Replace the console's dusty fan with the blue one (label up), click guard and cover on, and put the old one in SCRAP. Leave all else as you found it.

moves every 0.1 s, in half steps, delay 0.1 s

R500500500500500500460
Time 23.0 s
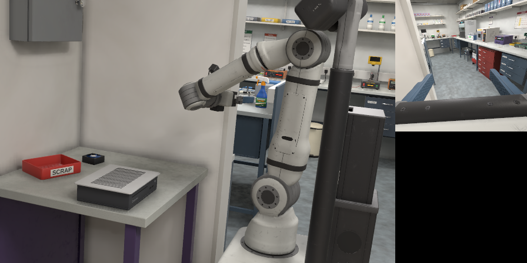C512 R536553662564508577577499436110e571506576

R494502503500494503460
R487508506497488506460
R478514512495478510460
R470518517494470514460
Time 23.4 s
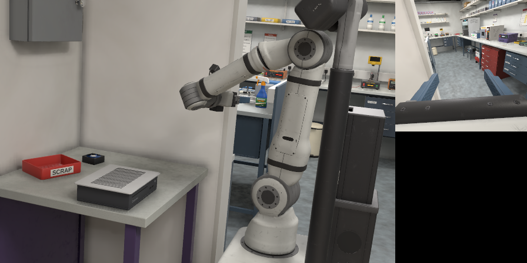C512 R535554663559510580580500440084e572506576

R462520518494466517460
R460522518491464517460
R458524517491464517460
R460524515489464515466
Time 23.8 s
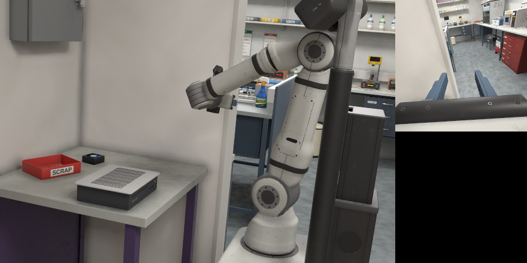C512 R527558666538520590592507461048e577507573

R458526517489464515500
R457528515488462516500
R456528514487462515500
R456528511487464515500
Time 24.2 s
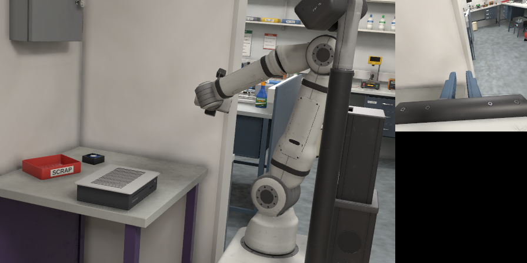C512 R518564669511530595597515484018e582508568

R456530511485464513500
R457532507482464513500
R457532504482464513500
R459532502482466513500
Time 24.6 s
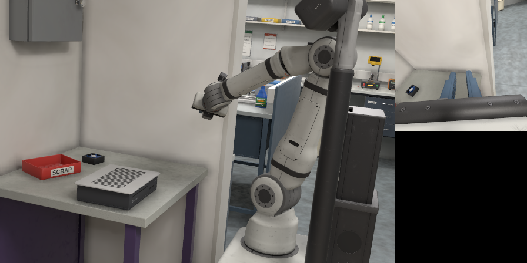C512 R509570671485540590597524506018e583509564

R460534501481466512500
R463534498478466512500
R463534496478468512500
R465532494478468512500
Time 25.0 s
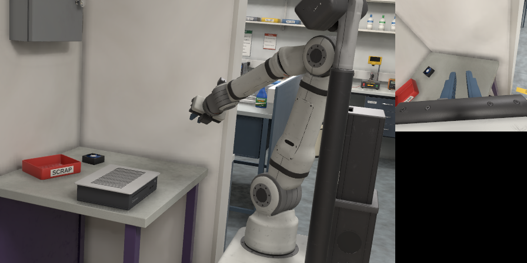C512 R501577671461549578591535524018e579509561

R465532491475468512500
R471530489475470512500
R474532486475470512500
R475528485474470513500
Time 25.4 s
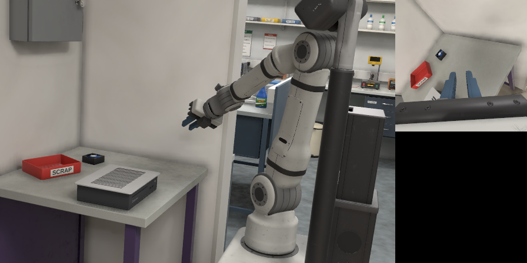C512 R495583669442556559581547535018e573507564

R475528485473472512500
R478526485473472512500
R481526482473472512500
R482522481471472513500
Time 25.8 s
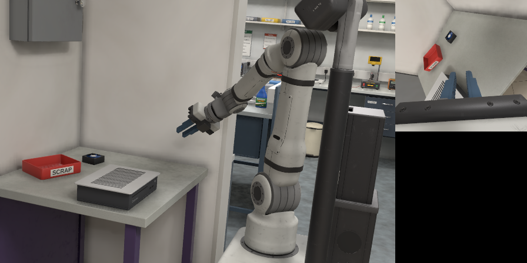C512 R490588666427559535569560540018e566506571

R484522479471474513500
R487520480471474513500
R488520478471474513500
R488518478471474513500
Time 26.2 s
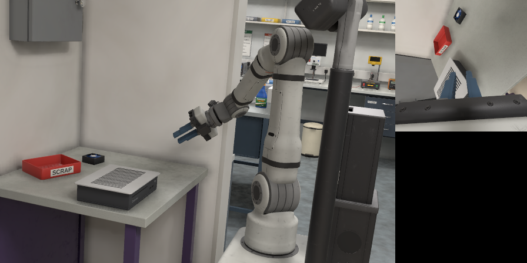C512 R487592662418557509555574538018e561505584

R490516477471476513500
R491516478471476513500
R493514477470476514500
R494514478470474514500
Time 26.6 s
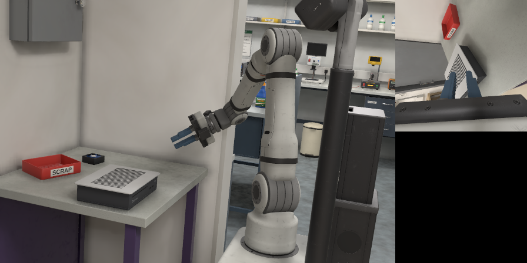C512 R485596657414548484542585531018e557506598

R495512480471476513500
R497510481473478512500
R498508483478484509500
R499506487484488506500
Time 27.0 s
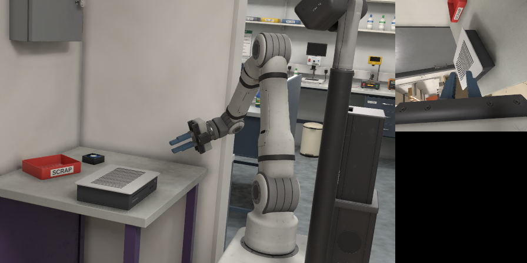C512 R484598653415535461530593518018e553510612

R499502493491492505500
hold
hold
hold
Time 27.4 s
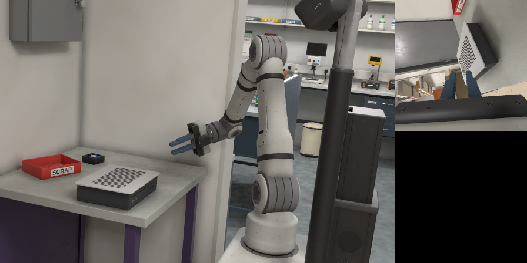C512 R484598652416531456527595514018e551512618

R496520493497500506500
R492540488492500512500
R488556487489500518500
R488560487489500521500
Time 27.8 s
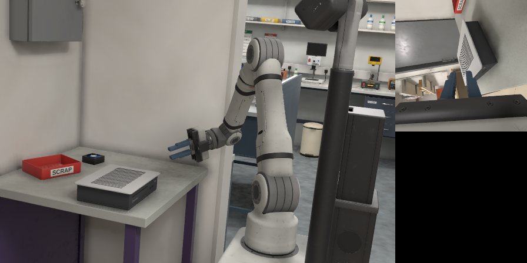C512 R483603650414524455522597511018e550514622

R485562484489500521500
R484558485489500518500
R480542484492500512500
R475524482497500508500
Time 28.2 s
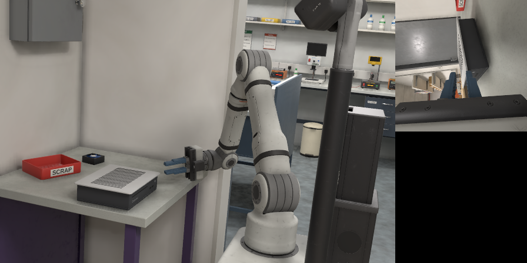C512 R480615647412509454508600504018e544524638

R473510482
R475502488
R485494492
R494486497
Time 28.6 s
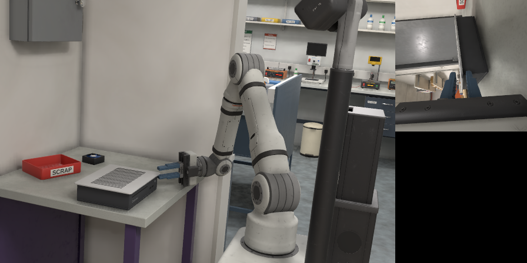C512 R475617644412507454506600503019e539527640

R497482497
R499480499
hold
hold
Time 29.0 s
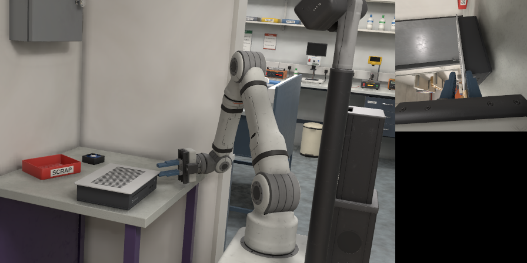C512 R475614644412508454507600504019e540525638

hold
hold
R500490500499500501500
R499484499
R490486495499500501500
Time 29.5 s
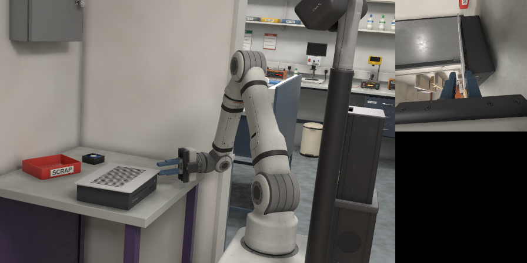C512 R475614644412507453506600503019e540525637

R482494489500500503500
R485500492
R493500495
hold
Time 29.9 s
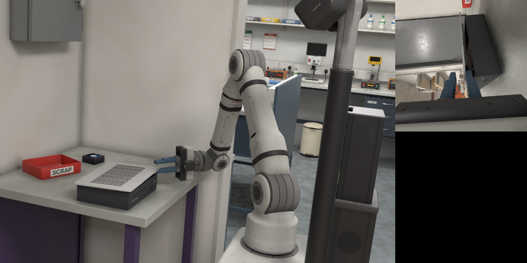C512 R472612643412505453505600503019e539524636

R500500500500500500481
hold
hold
R500498500
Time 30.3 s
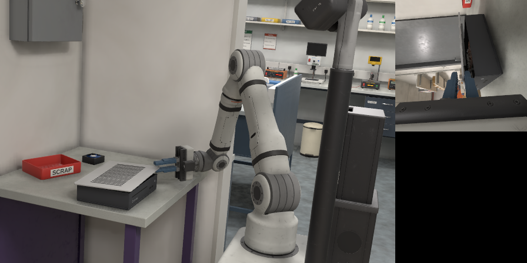C512 R472612643412505453505600503008e539524636

hold
hold
R500496500499500501500
R500482500497500506500
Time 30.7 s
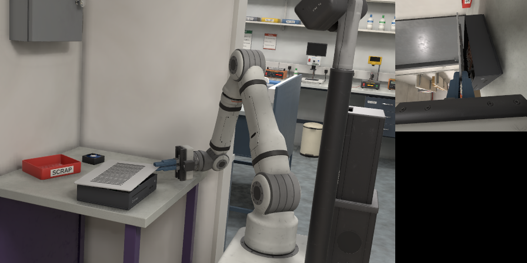C512 R472612643412506453505600503003e539524636

R500468500495500507500
R500464500495500507500
R503468500495500507500
R501480501
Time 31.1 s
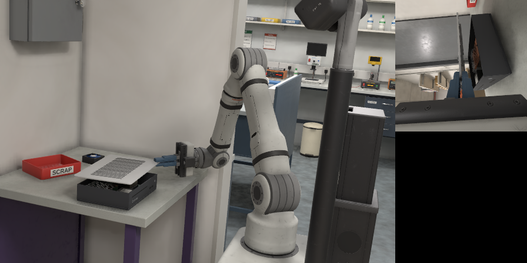C512 R472607643412503453503600501003e540522633

R500492500498500504500
R500498500498500504500
hold
hold
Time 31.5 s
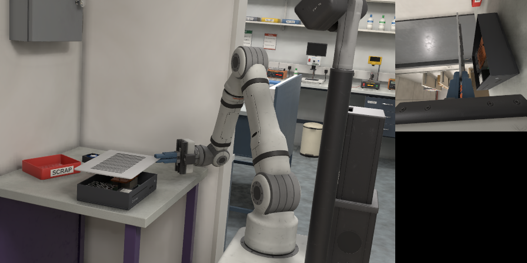C512 R472605643412500453500600500003e540522633

R510480505499502501500
R524464511499504501500
R551468524499508501500
R573486536499512501500
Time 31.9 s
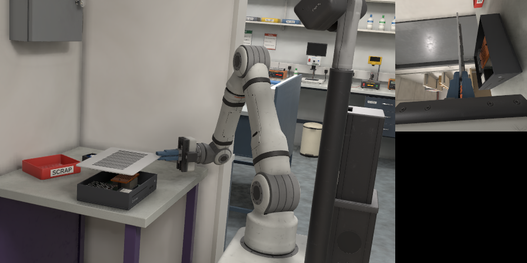C512 R474602644411500454500600500003e543520630

R586496546499514501500
R588498549500516503500
R582498557500516503500
R575500567499516501500
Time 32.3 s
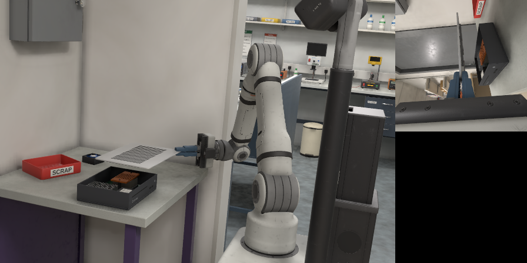C512 R490600652407500463500600500003e553518631

R566500578500516500500
R559500585500518500500
R548498591499518501500
R543500594499518501500
